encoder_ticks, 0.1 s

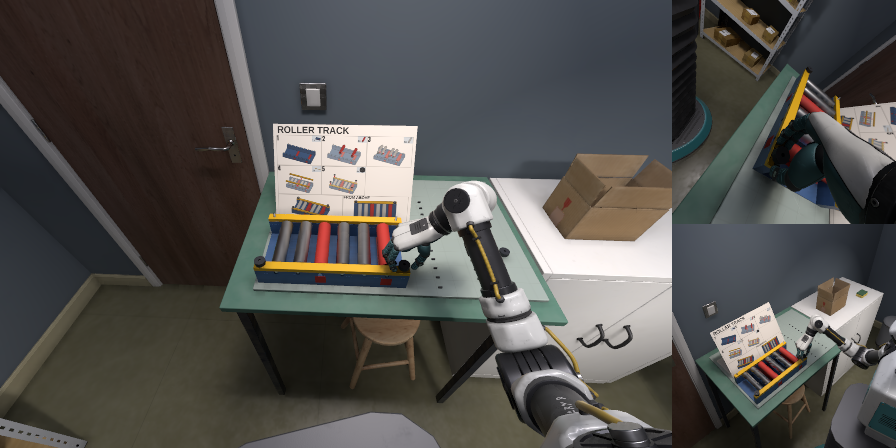R joints 20 29 105 68 -104 -53, 445 -267 98, 0 0 -100, 25 97 0, 33, tips 15 22 124, 24 70 126, 6 70 126, -10 42 57, -22 40 52. Torso joints 448. Base. Camera 71 -21 653, 69 -14 -71, -20 -98 0
2280,2384,3238,2821,868,1446,33,15,22,124,24,70,126,6,70,126,-10,42,57,-22,40,52,448,0,0,2048

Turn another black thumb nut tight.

2280,2383,3238,2821,867,1446,34,15,23,124,24,72,126,6,71,126,-10,41,60,-21,39,56,448,0,0,2048
